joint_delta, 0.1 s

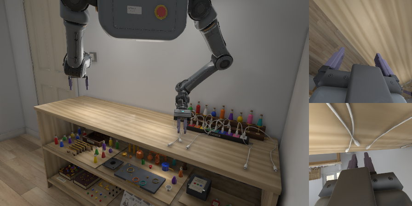R joints 25 47 -82 88 -76 -1 142, 72 -238 60, -72 24 -65, -32 -95 1, 23. L joints 26 10 -7 74 54 -105 -51, 544 348 206, 0 0 -100, 0 -100 0, 94. Torso joints 787. Base. Camera -800 120 479, 94 -22 -28, -21 -98 3

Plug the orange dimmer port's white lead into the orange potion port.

R535448436409503570467500 L500499500500500500500500 B500500500
